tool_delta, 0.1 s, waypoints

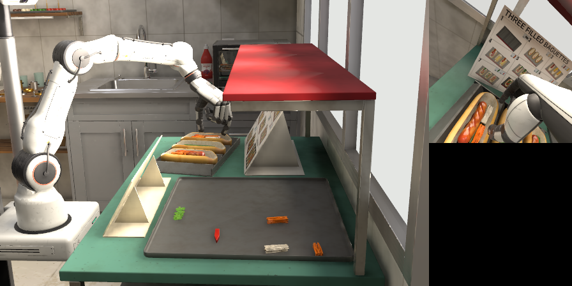R -18 453 1819, -10 100 2, 96 10 -26, 41, tips 22 24 177, 22 109 178, 9 62 105, -14 57 94, -31 55 85. Base. Camera 540, -1 27 96, 100 2 0

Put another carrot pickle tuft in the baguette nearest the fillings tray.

R418542486497498495501t500499500i500500500m500500500r500500500l500500500 B500500500
